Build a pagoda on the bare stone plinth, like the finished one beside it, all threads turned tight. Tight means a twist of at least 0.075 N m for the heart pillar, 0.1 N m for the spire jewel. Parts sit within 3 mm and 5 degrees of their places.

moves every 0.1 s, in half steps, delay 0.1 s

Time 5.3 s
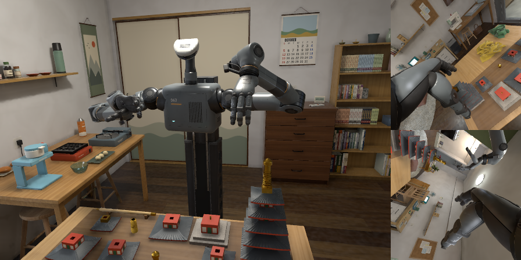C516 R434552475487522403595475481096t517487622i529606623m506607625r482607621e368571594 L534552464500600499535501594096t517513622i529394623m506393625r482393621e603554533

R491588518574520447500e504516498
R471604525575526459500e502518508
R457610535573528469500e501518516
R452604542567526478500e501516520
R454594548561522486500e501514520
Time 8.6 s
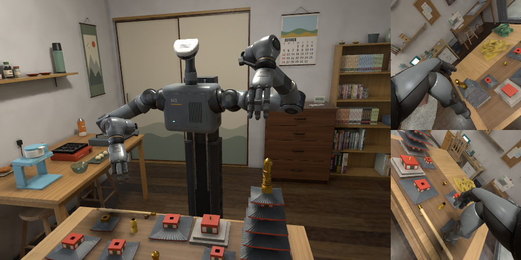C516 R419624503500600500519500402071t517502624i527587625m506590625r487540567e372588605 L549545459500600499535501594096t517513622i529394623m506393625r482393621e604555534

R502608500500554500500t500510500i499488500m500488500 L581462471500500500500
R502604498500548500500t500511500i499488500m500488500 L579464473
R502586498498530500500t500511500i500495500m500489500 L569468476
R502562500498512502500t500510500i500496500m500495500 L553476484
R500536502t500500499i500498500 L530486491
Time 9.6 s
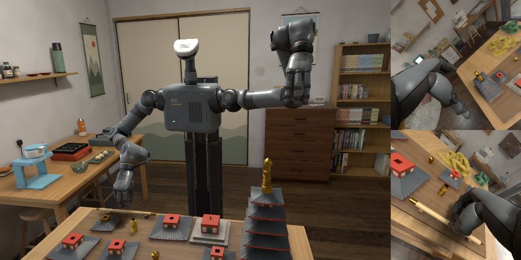C516 R419652503500600500480500402027t517524623i525568625m506568624r487541567e384607608 L572534450500600499534501594096t517513622i529394623m506393625r482393621e603548534

Rt500499501
Rr500500501
hold
hold
R500522502502498500500t500502500
R498546506504498500500t500508498i500497499m500497499r500500499
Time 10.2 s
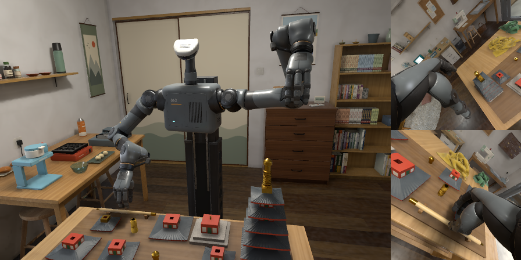C516 R419652503500600500480500402028t517525624i525569624m506569624r487540567e384607608 L572534450500600499534501594096t517513622i529394623m506393625r482393621e603548534

R498554506t500503500i500498500m500498500r500500499
R500546502t500504500i500496500m500496500r500499500
R500528500m500496501r500500501
Rt500503500i500496500m500496500
R500500500t500503500i500496500m500495500
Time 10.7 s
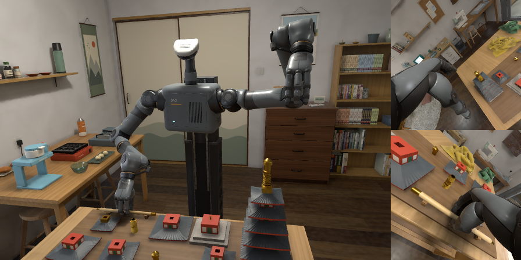C516 R419663504500600502480502402018t517531623i525565624m506565624r487540567e387609609 L572534450500600499534501594096t517513622i529394623m506393625r482393621e603548534

Rt500503500i500496500m500495500
Rt500503500i500496500m500495500
Rt500499500i500496500m500501500
Rt501508498i500497499m500496498r500500499
Rt502523491i499491496m500489494r500500497
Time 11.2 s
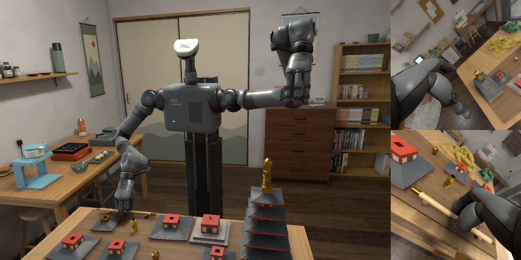C516 R419663504500600502480502402012t517532624i525560625m506561625r487540567e387609609 L572534450500600499534501594096t517513622i529394623m506393625r482393621e603548534

Rt504534483i499484493m500483491
R500494500t505535483i499483493m500482491r500500497
R500468500r500500497
R502438500i499482493r500500497
R508418498498496504500t505533483r500500497
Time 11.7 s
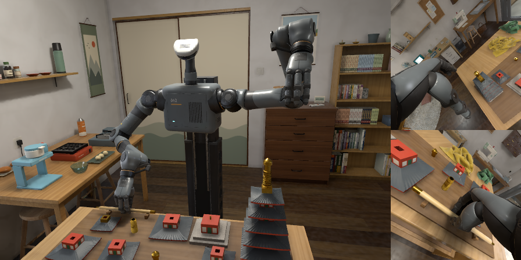C516 R419659504500600502480501402007t517536623i525560624m506560624r487540562e386609609 L572534450500600499534501594096t517513622i529394623m506393625r482393621e603548534

R522410493494490512500r500500497e483480477
R551412482485480523500e491488460
R579420471477470535500r500501497e506498442
R593426465471464541500
R597428465468462543500
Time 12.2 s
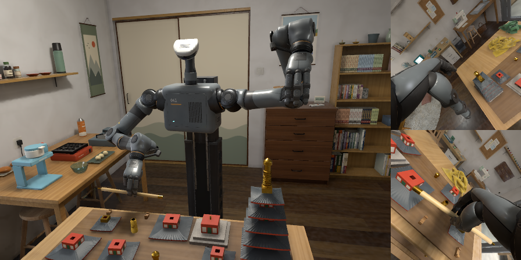C516 R428639499484598490495489401007t517536623i525560624m506560624r487541559e384606600 L572534450500600499534501594096t517513622i529394623m506393625r482393621e603548534

R597432467470462543500i499482492r500501499
R595434471470462543500
R597432473468460545500e521482425
R597434475468460545500e521474425
R597444477468460545500e522474431
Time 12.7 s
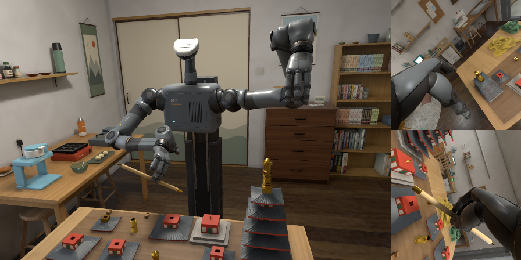C516 R456617488455574449544469416007t517536623i525560624m506560624r487542557e391604580 L572534450500600499534501594096t517513622i529394623m506393625r482393621e603548534

R599454477468458545500e526472437
R601470474468458547500e528472439
R603488470468458547500e534470439
R605508466468458545500e540474443
R605520462468458545500e546474448
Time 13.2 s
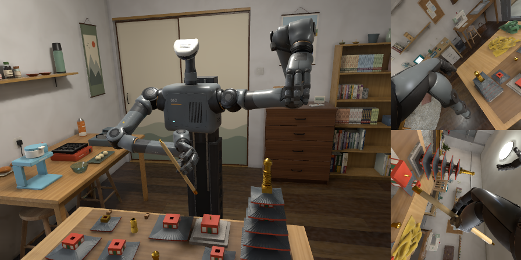C516 R484607479458533416583477449007t517536623i525560624m506560624r487542557e399597562 L572534450500600499534501594096t517513622i529394623m506393625r482393621e603548534

R603528462470460543500e550474450
R593530465473464539500e550474456
R561536476483476525500
R526536487494488512500
R506524496
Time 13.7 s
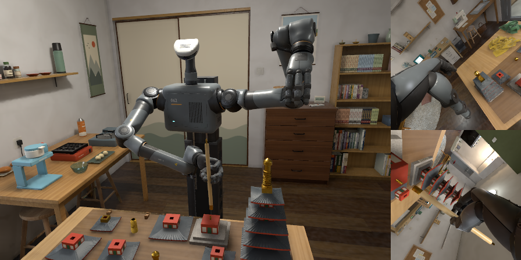C516 R507614470479501402598500479007t517536623i525560624m506560624r487542557e412591550 L572534450500600499534501594096t517513622i529394623m506393625r482393621e603548534

hold
hold
hold
hold
R500500500500498500500
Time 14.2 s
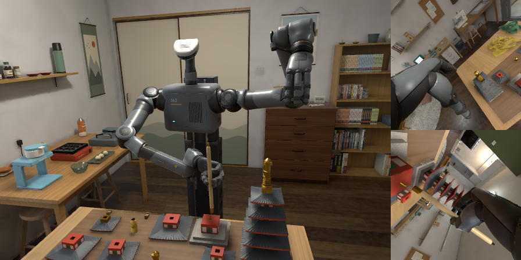C516 R508616470480501402598501480007t517536623i525560624m506560624r487542557e413592550 L572534450500600499534501594096t517513622i529394623m506393625r482393621e603548534

R498500500
R498500500
hold
Rt506532484i498481492r500501500
hold
hold
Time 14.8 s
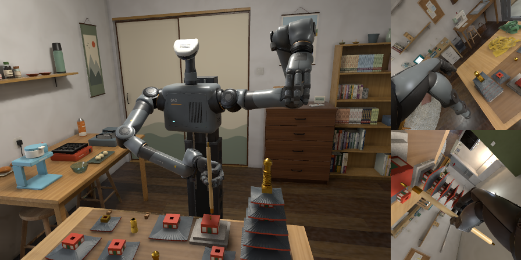C516 R507616470481501402598501481007t517536623i525560624m506560624r486542557e413592550 L572534450500600499534501594096t517513622i529394623m506393625r482393621e603548534

R496506496500502504500
R494514492500502506500
R496510494500500504500
R498504498
hold
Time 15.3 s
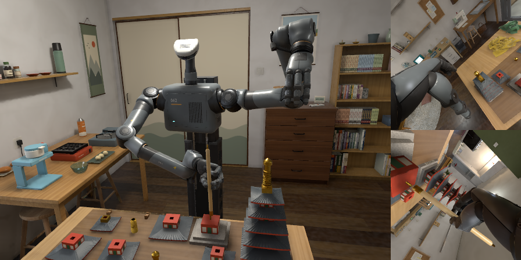C516 R507618469480500402598503480007t517536623i525560624m506559624r486543557e413592550 L572534450500600499534501594096t517513622i529394623m506393625r482393621e603548534

hold
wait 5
R500500502500500502500
R500500502502500504500
R500500502502500504500
hold
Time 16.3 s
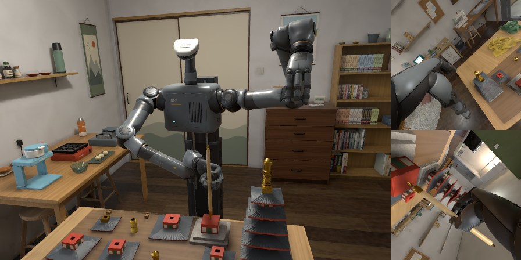C516 R507618469480501402598505480007t517536623i525560624m506559624r486543557e413591550 L572534450500600499534501594096t517513622i529394623m506393625r482393621e603548534

hold
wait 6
R500506500
R500514498t504532484
R500518498
R500518500
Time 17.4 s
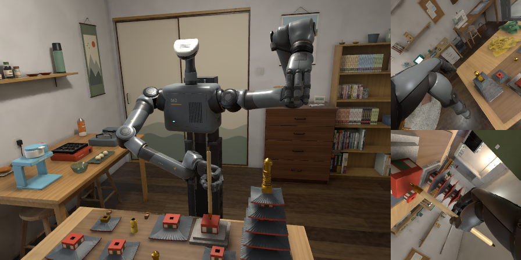C516 R507620469480501402598506480007t517536623i525560624m506559624r486543557e413592550 L572534450500600499534501594096t517513622i529394623m506393625r482393621e603548534

hold
hold
hold
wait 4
Rt502517494i499490496m500491496
R500498500t500501500i500499500m500499500
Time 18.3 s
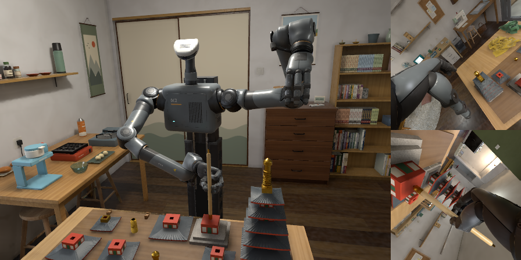C516 R507622469480501402598506480007t517536623i525560624m506559624r486543557e414593550 L572534450500600499534501594096t517513622i529394623m506393625r482393621e603548534

Rt500499500i500501500m500501500
R500498504t500501500
R503496526t500501499
R508490550506500498500t500500499i500501500m500501500e490502506
R508460550528502493500t500492500i501507500m500507500r500499502e480484497
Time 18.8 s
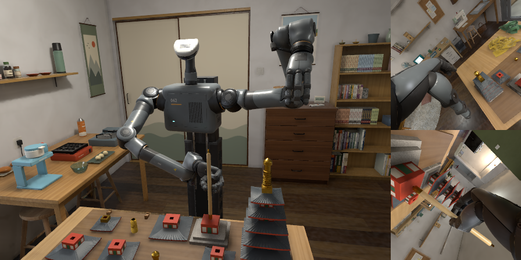C516 R507621471480501402598506480011t517534623i525562625m506561625r486543557e413593551 L572534450500600499534501594096t517513622i529394623m506393625r482393621e603548534

R505430536550504490500t500490501m500508500r500498506e479458483
R505416526563502486500r500497507e481436473
R505416522567502486500r500499506e487422468
R503416520567504486500r500500504e495416468
R503416522567504486500e499416472
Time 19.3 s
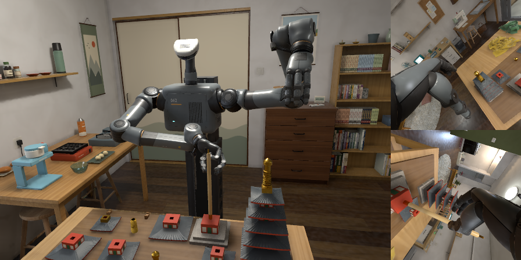C516 R509607480481539410598504481027t517525624i525568625m506568625r487540563e408581546 L572534450500600499534501594096t517513622i529394623m506393625r482393621e603548534

R503416520569504486500
R504420514569504486500r500500501
R498424492569504484500
R493430468567504484500
R490440442561504486500
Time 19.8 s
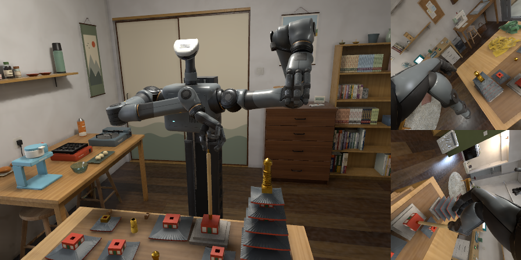C516 R510586485487585450598503480028t517525624i525569625m506569625r487541566e411561540 L572534450500600499534501594096t517513622i529394623m506393625r482393621e603548534

R487452421554502488500
R487474427542502489500
R490498450528502493500
R493510472514502496500
R496508488
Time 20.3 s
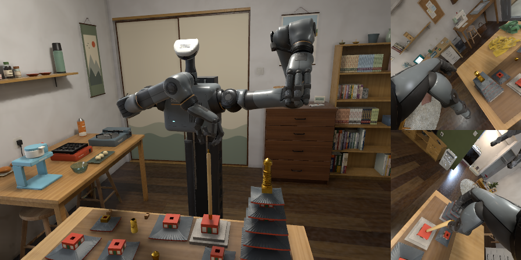C516 R507575470498600498598502479028t517525624i525569625m506569625r487541567e426552535 L572535450500600499534501594096t517513622i529394623m506393625r482393621e603548534

R496502498500500500500
R498500500500500500500
hold
hold
hold
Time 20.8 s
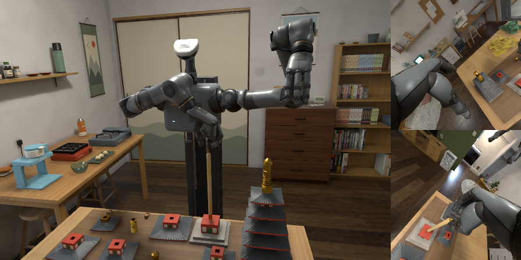C516 R506576468499600500598501479028t517525624i525569625m506569625r487541567e428552535 L572534450500600499534501594096t517513622i529394623m506393625r482393621e603548534

hold
R498500502
hold
R498514500t500503500i500499500m500499500
R498536500500500498500t500511498i500495499m500495499r500500498
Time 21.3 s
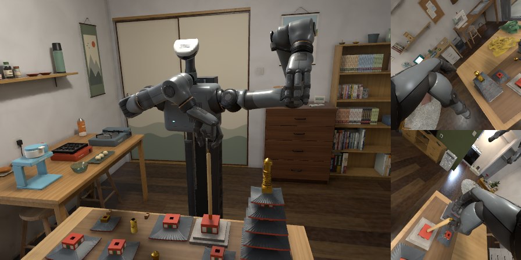C516 R506576468499600500598501478028t517525624i525569625m506569625r487541567e427552535 L572534450500600499534501594096t517513622i529394623m506393625r482393621e603548534

R496552500t500504500i500498500m500498500r500499500
R496554500t501510497i500495499m500495498r500500498
R498540500t500500501i500497501m500496501r500500501
R502520500t499500501m500496501
R502504502t499499502i500497501m500502501
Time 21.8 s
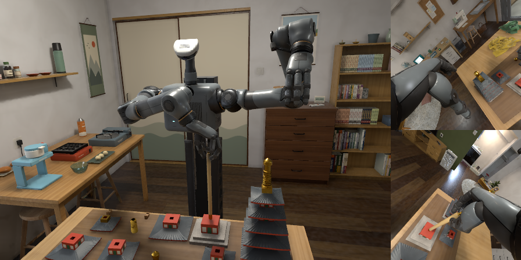C516 R505588468500600500598500478013t518534622i525563624m506563624r487540565e425559535 L572534450500600499534501594096t517513622i529394623m506393625r482393621e603548534

Rt500503501i500495500
Rt501507498i500495498m500494498
Rt502519493i499489496m500486496r500500497
R498500500500504500500t503527487i499486494m500482493
R498500500500510500500t502520491i499490496m500486494r500500497
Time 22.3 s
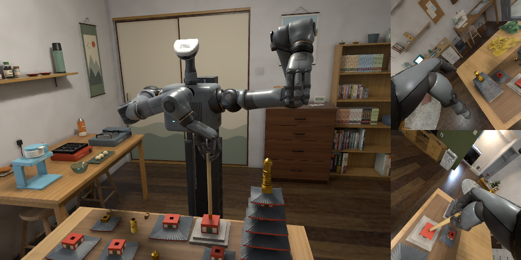C516 R506588468500600500598501478003t518539622i524556623m506561625r487540565e425559536 L572534450500600499534501594096t517513622i529394623m506393625r482393621e603548534

R498498500500526500500t501513495i500496499m500489496r500500497
R498498500500548500500t500510496i500498499m500490496r500500497
R498500500500568500500t500510496i500498499r500500497e466492507
R498500500500582500500m500490496r500500497
R500500498500586500500i500497499
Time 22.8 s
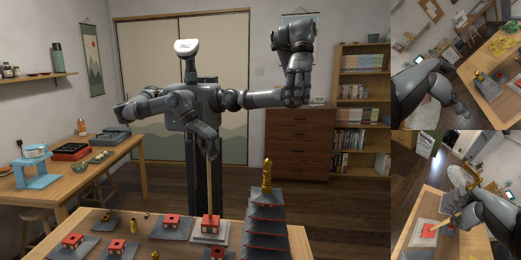C516 R506588468499600501585501447003t518539622i524555623m506561625r487540561e420560537 L572534450500600499534501594096t517513622i529394623m506393625r482393621e603548534

R500500498500588500500t501513495i500496499m500489495r500501498
R500500498500590500500r500501498
R500500498498590500500m500488495
R500502498498588500500t500513495m500489495r500501499
R498502498500588500500e564484490
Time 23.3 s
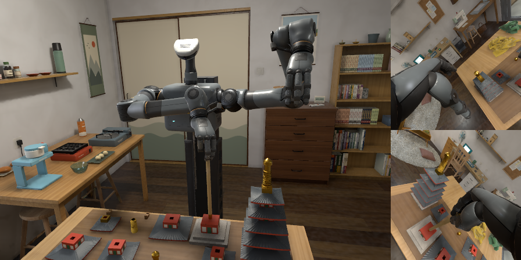C516 R507588468500600500511500401002t518539622i524555623m506560625r487541557e424557536 L572534450500600499534501594096t517513622i529394623m506393625r482393621e603548534

R498502498500580500500t500506498i500498500m500494498e562464492
R498502500500564502500t501500500i500501500m500500501r500499500e550448498
R498502500500540502500t500499500m500501500e532456501
Rt500499500i500502500m500502500e512470502
R496502502502500500500t500498500i500503500m500502499
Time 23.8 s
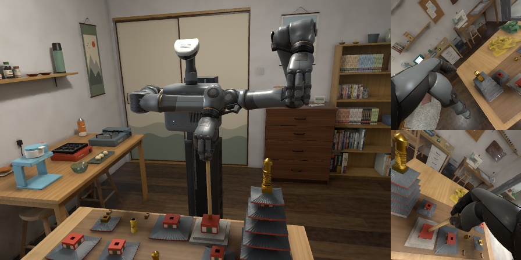C516 R507588468499600500456499410006t518537623i524556623m506562625r487541557e438548534 L572535450500600499534501594096t517513622i529394623m506393625r482393621e603548534

Rt500498500i500503500m500503500
Rt499494500i501507501m500503500r500499504
R500502502500498498500t498493501i501508501r500499505
Rt498494501i501507501r500500507
Rt499497501i500502501r500500505
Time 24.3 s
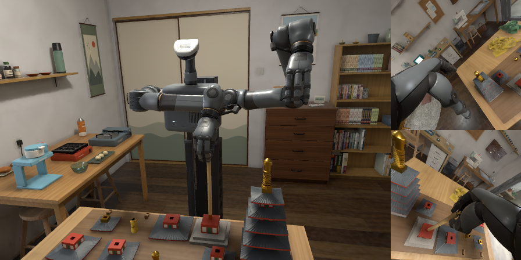C516 R506588468499600500456500410017t517531623i525564624m506565625r487540560e438546534 L572534450500600499534501594096t517513622i529394623m506393625r482393621e603548534

R500498500i500499500r500500504
hold
R500500500500496500500
R504498498500480500500r500500501
R504498498502458498500
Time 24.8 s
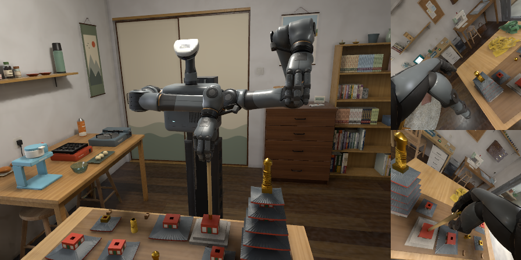C516 R507588468499600500459500409022t516528624i525565625m506565625r487540566e437546534 L572534450500600499534501594096t517513622i529394623m506393625r482393621e603548534

R502498500502426498500e438504504
R498500502500402498500
R496500502500392498500
R496500502500390498500
R496500502500394498500
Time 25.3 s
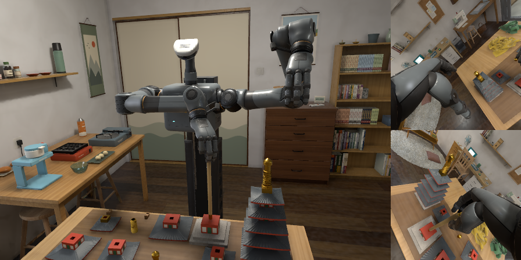C516 R507588468499600501536501407022t516528624i525565625m506565625r487540567e422549536 L572534450500600499534501594096t517513622i529394623m506393625r482393621e603548534

R498500500500398498500
R498498498500398498500
R498498500500400498500t500502500m500499500
R498500500500410498500t500507500i500495500m500494500
R500500500500424500500
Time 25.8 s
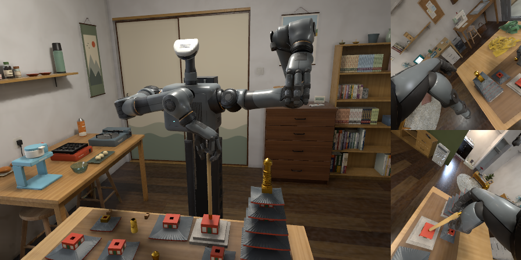C516 R506588468500600501597500474020t517529624i525565625m506565625r487540567e422554536 L572534450500600499534501594096t517513622i529394623m506393625r482393621e603548534

R500500502500448500500t500506500i500495500m500494500
R500498502500472500500t501505499m500497499
Rt502512496i500495498m500495497r500500498
Rt501507497i500498499m500497498r500500497
R498498500500504500500t500505499i500498500m500496499r500500497
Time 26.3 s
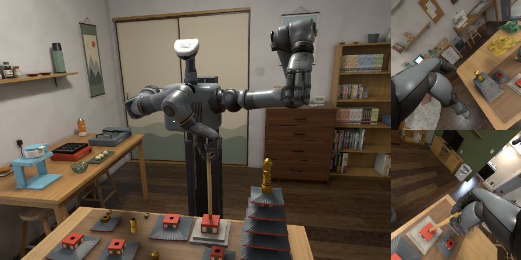C516 R506588468500600501600500507006t517537623i525559624m506559624r487540565e433553534 L572534450500600499534501594096t517513622i529394623m506393625r482393621e603548534

R500498502500510500500t500507498i500496499m500494498r500500497
R500498502498528502500t501511496i499494498m500493497r500500497e464500503
R500498502500550502500t501510497i500495499r500500497
R500498502500572500500t501508498i500497499m500496498r500500497 L498498502
R500498502500588500500e440484512
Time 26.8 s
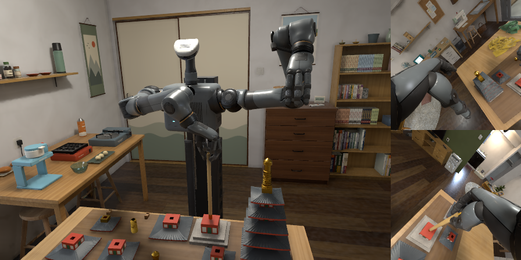C516 R506588468499600501598501480005t516536623i524558624m506558624r487540561e427554535 L572534450500600499534501594096t517513622i529394623m506393625r482393621e603548534

R502500502500596500500t501507498m500496499r500501498
R504500500500598500500t501506498i500497499m500496499r500501498e480488505
R504500500498602500500t501504499i500498500m500497499
R504500498498606500500r500501500
R502500498500608500500t501503499m500498499r500501501
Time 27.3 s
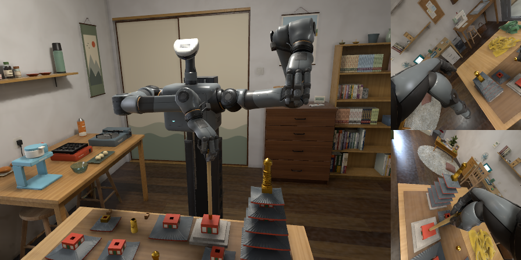C516 R507588468499600501545501410006t516536624i525559625m506558625r487541558e418550537 L572534450500600499534501594096t517513622i529394623m506393625r482393621e603548534

R504500498500610500500t500503499i500499499r500500502e574476489
R502500496500602502500t500502499m500499499
R502498498500578502500t500501500i500501500m500499500r500500499
R500500500500552502500t501500500m500501500
Rt501499500i500502501m500501500
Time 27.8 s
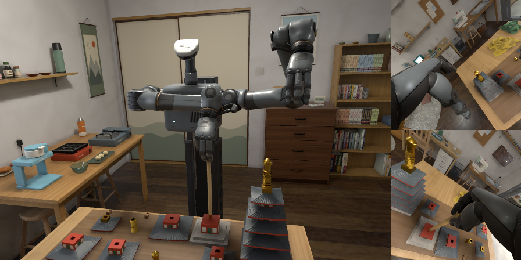C516 R507588467500600501462501408008t516534624i525559624m506559625r487542559e435546534 L572534450500600499534501594096t517513622i529394623m506393625r482393621e603548534

R498500500500498500500t501499500i500503501m500502500
R498500502500474500500t500498500i500503500m500503500
R498500502500448500500t500494500i501506500m500506500r500499502
R498500502500420500500i500504500m500504500r500499505e428504505
R496500502502400498500i500503500r500499505
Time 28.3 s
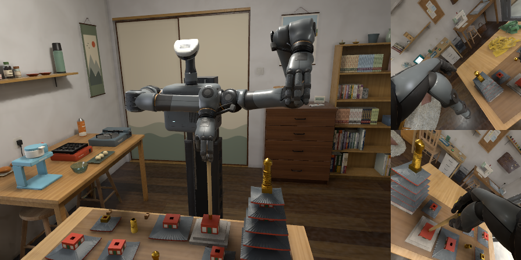C516 R507588467500600501483500402018t517530624i525564625m506564625r487541559e433547535 L572534450500600499534501594096t517513622i529394623m506393625r482393621e603548534

R494500502502392498500t500499500r500499506
R496500502500390498500
R498498502500394498500
R498498500500400498500r500500501
R498498498500400498500
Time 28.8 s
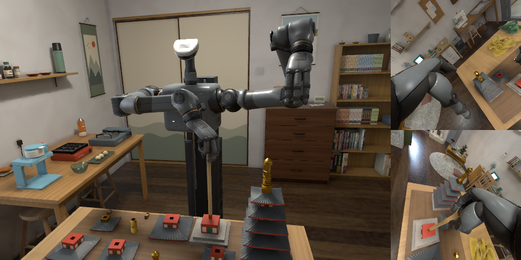C516 R506588468499600501572501431022t517528624i525566625m506565625r487540566e418551537 L572534450500600499534501594096t517513622i529394623m506393625r482393621e603548534

R498500498500400498500t500503500i500497500m500498500
R498500500500412498500t500506500i499494500m500494500
R500500500500430500500t500506500
R500498500500454500500t500502499i500498499m500498499
R500498502500476500500t501512496i499493498m500494497r500500499
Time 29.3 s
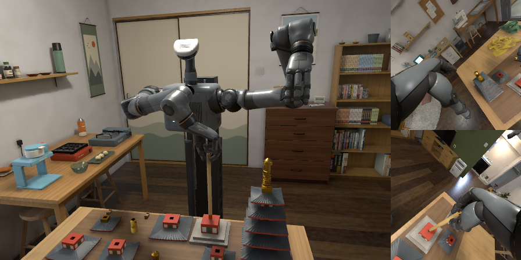C516 R506588467500600501600500501011t517533624i525561625m506560625r487540566e430554535 L572534450500600499534501594096t517513622i529394623m506393625r482393621e603548534

Rt502521492i499489496m500490495r500500497
Rt504529487i499485494m500486493
Rt504529486i499486494m500486493r500500497
Rt504527488i499487495r500500497
Rt504524490i499488496m500487494r500500497
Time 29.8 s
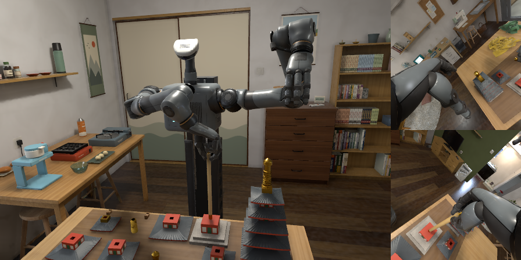C516 R506588468501600501600499508004t516538622i524557623m506559624r487540563e433553534 L572534450500600499534501594096t517513622i529394623m506393625r482393621e603548534

Rt504522490i499490496m500488494r500500497
Rt503519493i499491497m500490496r500500497
Rt503515494i499493497m500492496
Rt502510497i500496499m500494498r500501498
Rt502506498i500497499m500496498
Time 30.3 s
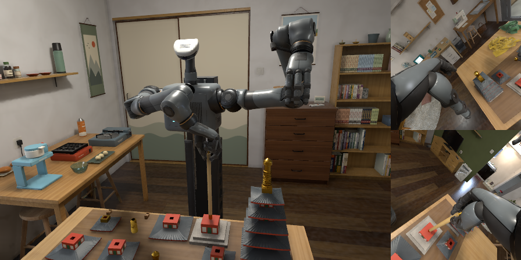C516 R506588468500600501600499507004t517538622i524557624m506559624r487540558e433553534 L572534450500600499534501594096t517513622i529394623m506393625r482393621e603548534

Rt501506498i500497499r500501499
R500500498500506502500r500502499
R502498496500512502500t501507498m500495498
R500498498500532500500t501509497i500496498e464496503
R500498498500556500500t501512496i500495498m500494498
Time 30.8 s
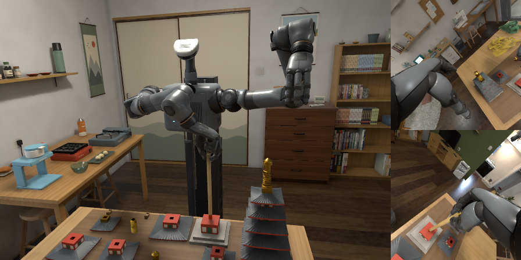C516 R506588467499600501600500503006t517536623i524557624m506558624r486542556e433553534 L572534450500600499534501594096t517513622i529394623m506393625r482393621e603548534

R500498500500578500500m500495498
R502500502498590500500t501514495i500494498m500494497
R504500502498596500500t502516495i499493498m500493497e462486509
R504500500500598500500t502516494m500492496
R504500498500600500500
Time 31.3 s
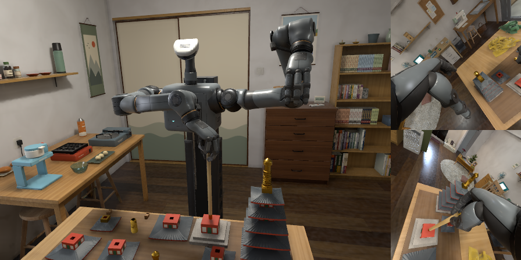C516 R506588468499600501572501430004t517537623i524557624m506558624r486543556e418550537 L572534450500600499534501594096t517513622i529394623m506393625r482393621e603548534

R504500496500606500500t501514495m500493497
R502500496500608500500t501512496i500494498
R502500496498610500500i500495498m500494498
R502500496498598502500t501507498i500497499m500497499
R502500498500574502500t500501500i500499500m500500499
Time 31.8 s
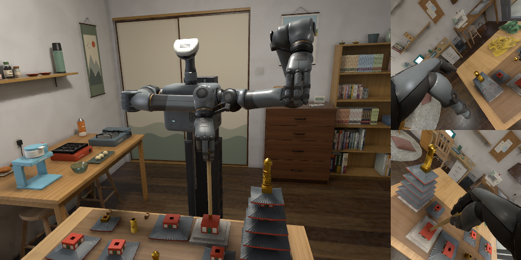C516 R507588467500600501483501402005t517536623i524557624m506558624r486543556e429546535 L572534450500600499534501594096t517513622i529394623m506393625r482393621e603548534

R500500498500546502500t500499500i500501500m500501500e548494500
Ri500502500m500501500
R500500500502494500500t501499499i500503500m500502500
R498500502502468500500t501499499i500503500m500503499
R498500502500442498500t500495500i501506500m500506500r500499503
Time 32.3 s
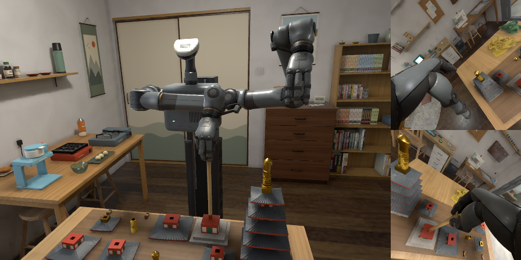C516 R508588467500600501461501408010t517534623i525559624m506561624r486543556e438545534 L572534450500600499534501594096t517513622i529394623m506393625r482393621e603548534

R496500502502416498500m500504500r500498506e426508505
R496500502502398498500m500502501r500497507
R496500502500390498500i500502501r500499506e432516512
R498500500500390498500t500499500r500500504
R498498500500396498500
